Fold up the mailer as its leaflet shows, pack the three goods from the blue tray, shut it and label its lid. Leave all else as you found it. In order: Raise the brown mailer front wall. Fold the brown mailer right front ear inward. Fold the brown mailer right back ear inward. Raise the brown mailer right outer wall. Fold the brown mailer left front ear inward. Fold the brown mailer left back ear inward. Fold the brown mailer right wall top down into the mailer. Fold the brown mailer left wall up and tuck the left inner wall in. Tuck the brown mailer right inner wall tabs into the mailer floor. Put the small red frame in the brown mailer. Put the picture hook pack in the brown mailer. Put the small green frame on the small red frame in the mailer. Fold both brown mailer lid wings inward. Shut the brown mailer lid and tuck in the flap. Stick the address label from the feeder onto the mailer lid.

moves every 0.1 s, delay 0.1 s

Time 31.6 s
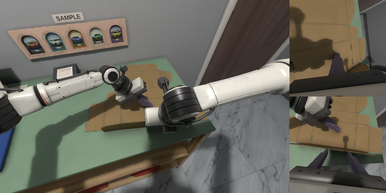C550 R515616312491594532599506511085e592538301 L508629344559581507580441508000e413564292 E498550

R522497484492499514500
R520501489493499514500
R519504493494499514500
R519507497495499515500
R518509500496499515500
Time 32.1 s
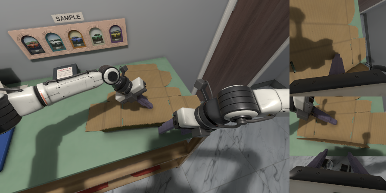C550 R526615305465592520594534511085e620540280 L508629344558581507580441508000e412564292 E498550

R517510502496499515500
R517509505496499514500
R519501517498500509500
R518492527
R512489531
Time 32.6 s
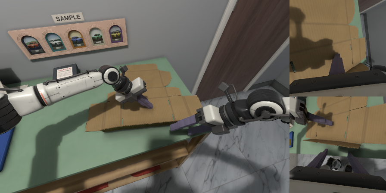C550 R536617310445582515583554509085e632541260 L508629344558581507581441508000e412564292 E498550

R504490531
R495490530
R487490527e488497524
R480492522e487495525
R474494517
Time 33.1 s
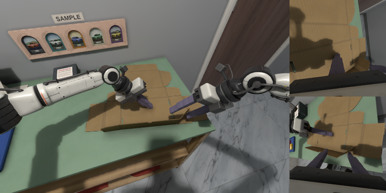C550 R534612324445582515584554509085e629540267 L508630344558581507581441508000e412564292 E498550

R473495510
R474497503
R477500497
R477502493
R480505489
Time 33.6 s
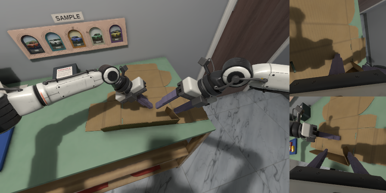C550 R520609326446583515584554509085e621538279 L508629344558581507581441508000e412563292 E498550

R483507486500500501500
R488508486
R492508488
R496505493
R500502499
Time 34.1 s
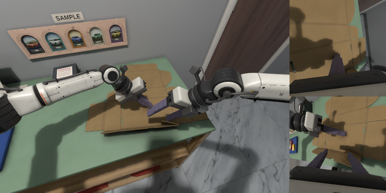C550 R513612319445582515584554509085e618540282 L508629344558581507581441508000e412563292 E498550

R509498511
R518494522
R526494522
R530498518499500499500
R529503522499499496500
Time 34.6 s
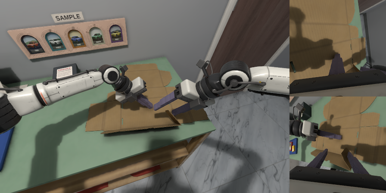C550 R521610326445582515584554509085e621539279 L508629344558581507581441508000e412563292 E498550

R525508530498498492500e491495511
R521512537496498488500e480492524
R519515541496498486500
R517517542496498485500
R514517542496498484500
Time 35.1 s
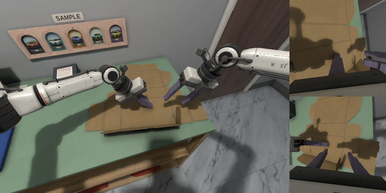C550 R534615344461592508592538510085e615537286 L508629344558581507581441508000e412563292 E498550

R511518541496499484500
R509519541497499484500
R507519539497499484500
R506517536497500484500
R504512524499500489500
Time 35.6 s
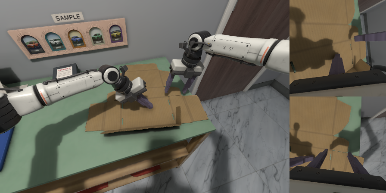C550 R538622363485599501598514511085e589539302 L508629344558581507581441508000e412563292 E498550

R502506511
hold
hold
hold
hold
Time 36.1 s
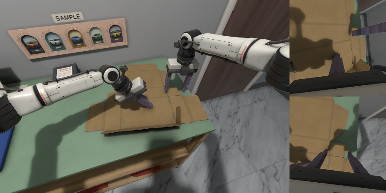C550 R539625369495600500599505511085e578541305 L508629344558581507581441508000e412563292 E498550

hold
R500503502
hold
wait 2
R501507501
R501512501
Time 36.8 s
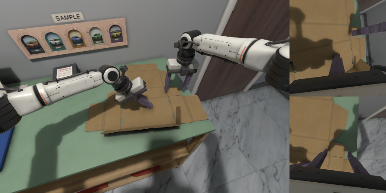C550 R539625369495600500599505511085e578541305 L508629344558581507581441508000e412563292 E498550

R501514501
R500512501
R496508500
R491504500
R489503500
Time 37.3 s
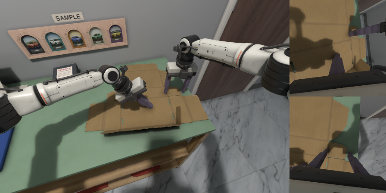C550 R539630369496600500599504511085e577543306 L508629344558581507581441508000e412563292 E498550

R491502500
R494499500
R494494500
R493487500499500503500
R491481500499500504500
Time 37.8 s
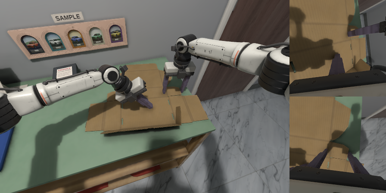C550 R537629369497600500599503511086e575543306 L508629344558581507581441508000e412563292 E498550

R488478500499500506500
R484476499499500508500
R479477499499499511500
R475479498498499513500
R471483498498500513500
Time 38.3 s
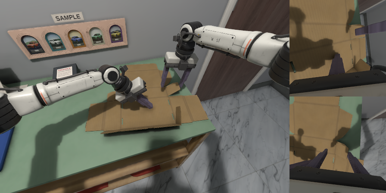C550 R533616368487599499599513510086e579538305 L508629344558581507581441508000e412563292 E498550

R468488498498500513500
R466495497498499514500
R466503497499499514500
R468512498499500512500e496511501
R472520498499500509500
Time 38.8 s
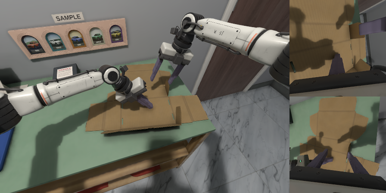C550 R517608367466594497593534510084e579538306 L508629344558581507580441508000e412564292 E498550

R476523499499500506500
R481523499
R488524500
R493522501
R497515501
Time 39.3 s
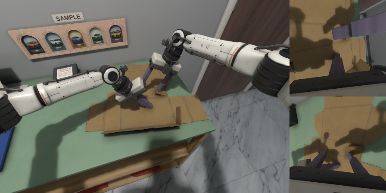C550 R506620365459591496590542510085e573546306 L508629344558581507580441508000e412564292 E498550

hold
R504494502500500499500
R508484502500500498500
R515478503501500494500
R519478503501500489500
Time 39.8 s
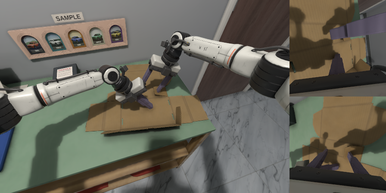C550 R506619365460592496591540510085e573545306 L508629344558581507580441508000e412564292 E498550

R521482503501500485500
R520487503501500484500
R515488503505501484500
R512488502508501486500
R524493496504500491500
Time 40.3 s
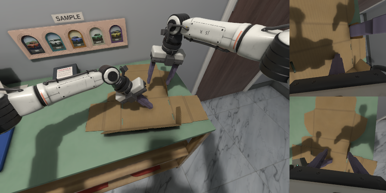C550 R516609366485599501598515510085e572534307 L508629344558581507581441508000e412564292 E498550

R541500491499500496500
R549503489497500499500
R549503489496500499500
R546506489496499499500e532499488
R543512489e530499487
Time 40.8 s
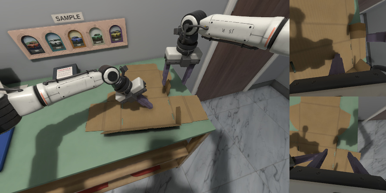C550 R536608362494600503599505510085e588530303 L508629344558581507581441508000e412564292 E498550

R539521491498500500500
R536529492
R533535492498500501500
R529535493
R518524496
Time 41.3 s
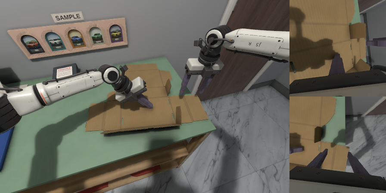C550 R557619356494600500599506511085e602533296 L508629344558581507581441508000e412563292 E498550

hold
hold
hold
hold
hold
R500507502500500501500
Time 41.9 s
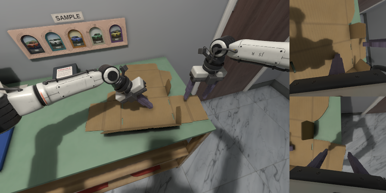C550 R562624355494600500599506511085e604536294 L508629344558581507581441508000e412563292 E498550

R500513502
R500515501
R499513501500500501500
R495509501
R491505500500500500500
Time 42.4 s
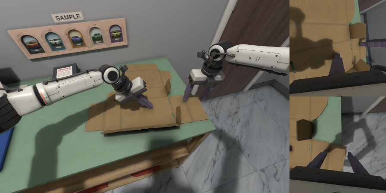C550 R561629355492600500599508511085e604538294 L508629344558581507581441508000e412563292 E498550

R491501500500500499500
R492500500499500499500
R492499500499500499500
R492497500
R491493500500500501500
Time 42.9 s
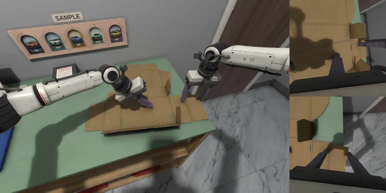C550 R559630355496600500599504510086e601538296 L508629344558581507581441508000e412563292 E498550

R491489499
R489484499
R487480499499499504500
R484477499499499507500
R483477499498500509500
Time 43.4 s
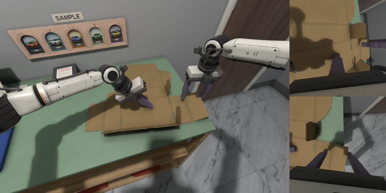C550 R558622354496600500599504511086e602535296 L508629344558581507581441508000e412563292 E498550

R484481499498500509500
R489488500499500509500
R503500501
R517513501
R522524495499500502500e513507490
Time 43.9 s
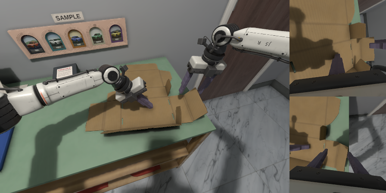C550 R554614354484599499598516511085e605533294 L508629344558581507580441508000e412563292 E498550

R519529488499500503500
R511525483499500505500
R503519482499500507500
R496507485499500510500
R491496489499500512500
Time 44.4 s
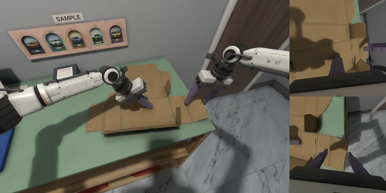C550 R561627347477597498597523511085e613539287 L508630344558581507580441508000e412564292 E498550

R489483495498500512500
R489475499498500510500
R485468500499500509500
R481465499499500507500
R477466499499500506500
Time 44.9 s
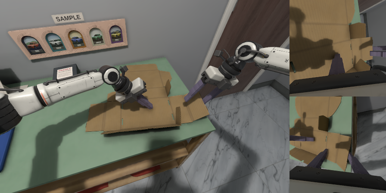C550 R556616344459591496590542510085e618539282 L508630344558581507581441508000e412564292 E498550

R473469499499500505500e497490504
R470475498499500504500e495490507
R466480498499500503500e492492508
R464487497499500500500e487493513
R462493498500500497500e483493516
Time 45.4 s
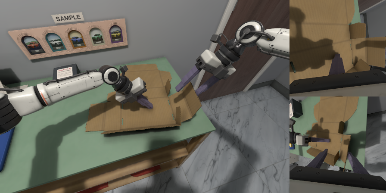C550 R541600342452588495587548509085e616534284 L508629344558581507581441508000e412564292 E498550

R464499498501500494500e478491519
R466503498501500491500e473489521
R468507498501500489500e468488522
R474507499501500490500
R499500502500500494500
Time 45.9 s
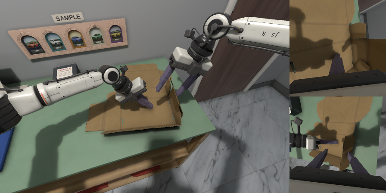C550 R522599340465594497593535510085e603528295 L508629344558581507581441508000e412564292 E498550

R526493505
R543493506500500501500
R548499506
R546506506
R543509506e519502484
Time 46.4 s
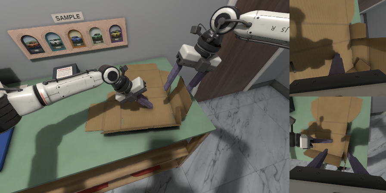C550 R534597341470595497595531510085e608527291 L508629344558581507581441508000e412563292 E498550

R540503505 Le504502500
R536494505
R523484504
R510478503
R502484502
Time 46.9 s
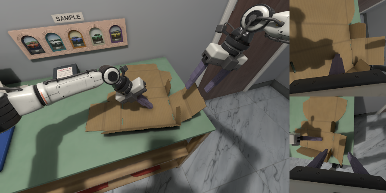C550 R553595343469595497595531510085e616527284 L508629344558581507581441508000e412563292 E498550

R501495502
hold
hold
R479509502500500502460 L498496496499500502540
R458516502499500505460 L495476494499500502540
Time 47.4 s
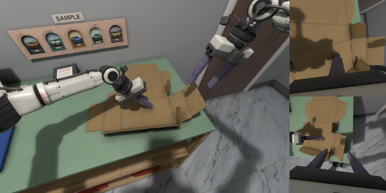C550 R554590343470595497595531510085e616525283 L508629344558581507581441508000e412563292 E498550

R449519499499500507460 L486462493500499502540
R450518497500500508500 L476459489502499502540e472476494
R452521497500500508460 L471462486502498502540e467476489
R453523497499500508460 L468464485501498502540e467479485
R454525497499501508460 L468467483502499501520e468481482
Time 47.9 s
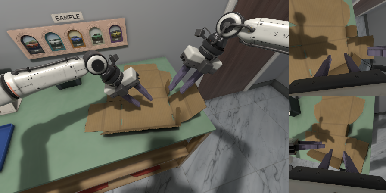C550 R529600342459591495590541510045e608531291 L499612338555583509583444509065e400553289 E498550

R456526497500500507464 L470471478502499501500
R458529496500500506500 L474482470502498501500
R459530496500500506500 L478491463502498501500
R460531496500500506500e479520509 L480498456
R463531497500501505500e478519508 L482502454501499500500
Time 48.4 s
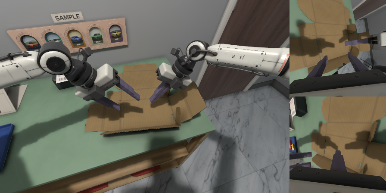C550 R505615340448585494585552509000e597542298 L484599324553584516583446509085e383546276 E498550

R475529498500501503500e482519505 L484507456502499500500
R489526499e490516501 L488512460503499501500
R497524500501500501500e495513499 L496524470503498501500
R500522500 L503536480502498500500
R501518499 L508544487502498500500
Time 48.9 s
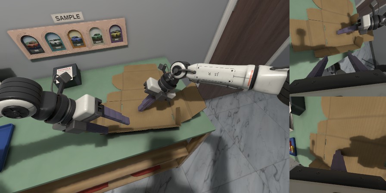C550 R494629339443582494581557509000e589551300 L477605303551583522584446509085e372546261 E498550

L508544493503498500500
R501517499 L495521506
L482496519
L481485528
L489484531
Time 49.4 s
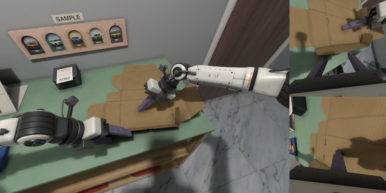C550 R493629340442581494581558509000e589552300 L476619303551582526583445509085e372552258 E498550

L498485530
L506486528
L516488525e515497526
L523490522
L525493515
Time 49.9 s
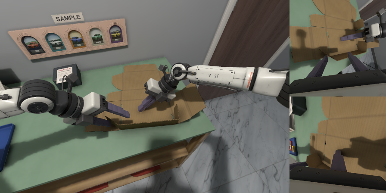C550 R494629340442581494581558509000e589552300 L476611317551582526583445509085e375549266 E498550

L525497508
L524500502
L524503499
L522507494
L519509491
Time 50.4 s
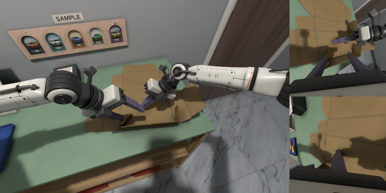C550 R493629340442581494581558509000e589552300 L490609320551582526583446509085e385551277 E498550

L515509490
L510508492
L505506495
L500503499
L489497509e492491496
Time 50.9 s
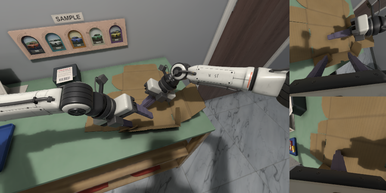C550 R493629340442581494581558509000e589552300 L497612315551582526583446509085e389555280 E498550

L477492517
L470491516
L467495512499500501500
L468503517498501504500
L470510526496502508500
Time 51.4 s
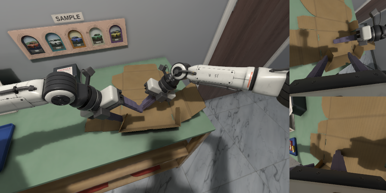C550 R493629340442581494581558509000e589552300 L485609321550582526584446509085e382550274 E498550

L472514534494502511500
L473516539493502512500
L475517540493502513500
L478518540493502514500e531494529
L481519539493501515500
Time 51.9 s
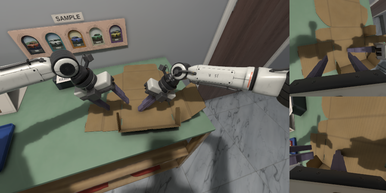C550 R493629340442581494581558509000e589552300 L470615338535593515593464510085e388548282 E498550

L483519539493501515500
L485520539493501516500
L486518537494501515500
L491512524497500510500
hold
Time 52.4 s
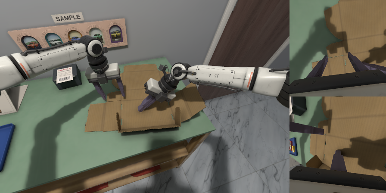C550 R493629340442581494581558509000e589552300 L461625358509600500599491510085e412547297 E498550

hold
L499502502
hold
hold
L500503502
L499504503
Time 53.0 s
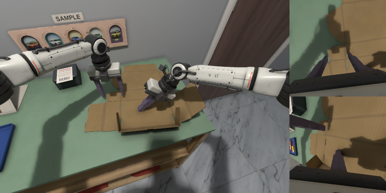C550 R493629340442581494581558509000e589552300 L460625360505600500599495511085e416547298 E498550

hold
hold
L500503502
L499507501
L499511500
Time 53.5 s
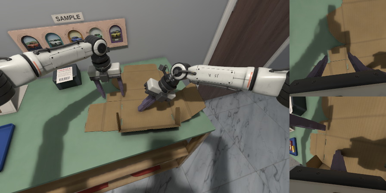C550 R493629340442581494581558509000e589552300 L460626360505600501599495511085e416547298 E498550

L498514500
L499513500
L503509501
L508505502
L510504502
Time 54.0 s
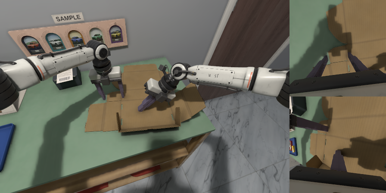C550 R494629340442581495581558509000e589552301 L460630360504600501599496511085e417549298 E498550

L510503502
L507500502
L506495502
L507487502500501497500e496491500
L509481502500501496500e495488500
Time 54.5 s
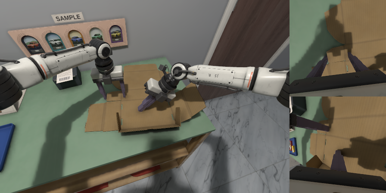C550 R494629340442581494581558509000e589552300 L462629360503600500599497511086e419549299 E498550

L513477502500500494500
L517476503501500491500
L521477503501501489500
L525479504501501487500
L530483504501501486500
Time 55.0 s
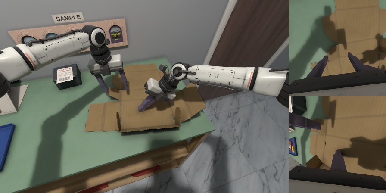C550 R494629340442581495581558509000e589552300 L467616361514599502598486511086e415544299 E498550

L532489505501500486500
L534497505501500486500
L534504505501500486500
L531513505501501488500e506514500
L528521504501500491500e507513500
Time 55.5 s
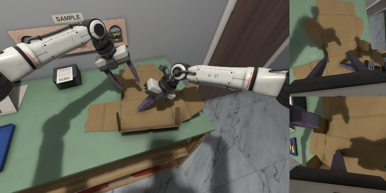C550 R493629340442581495581558510000e589552301 L482609362534594504593466511084e416545299 E498550

L524522504501500494500
L519523503
L512524503
L507522502
L503516502
